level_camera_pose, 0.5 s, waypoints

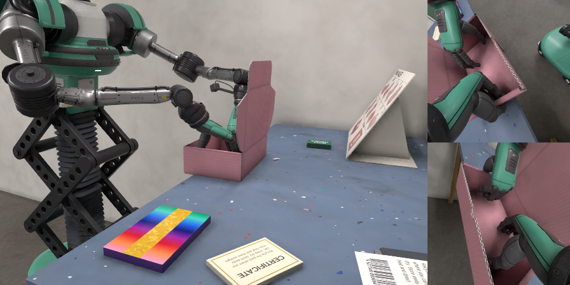R 13 292 889, 2 100 -1, 93 -1 37, 70, tips 14 3 124, 21 88 126, 4 89 125, -12 89 122, -27 92 108. L 78 288 1041, 13 94 32, 32 -34 88, 8, tips 15 -28 123, 22 -50 125, 5 -51 121, -12 -55 120, -27 -59 108. Base. Camera 1089, 0 25 97, 100 -1 0
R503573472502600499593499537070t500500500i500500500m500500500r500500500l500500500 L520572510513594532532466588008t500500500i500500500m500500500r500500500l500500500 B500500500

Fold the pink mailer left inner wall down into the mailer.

R503577472500600499593500537068t501503501i500501500m500500501 L520566512509597523534475591030t500508501i499482498m500484503r500487501l499488501
